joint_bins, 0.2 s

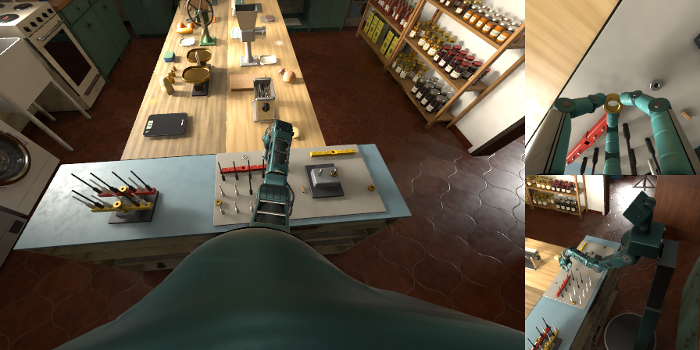R joints 14 39 59 16 -61 155, 645 -108 60, 1 0 -100, -99 -15 -1, 23, tips 0 -19 152, 19 11 152, -16 9 152. Torso joints 755. Base. Camera 99 -6 775, 53 -5 -85, -10 -100 0

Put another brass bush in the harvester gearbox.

145 119 159 136 102 116 14 128 128 128 128 128 128 128 128 128 128 128 128 128
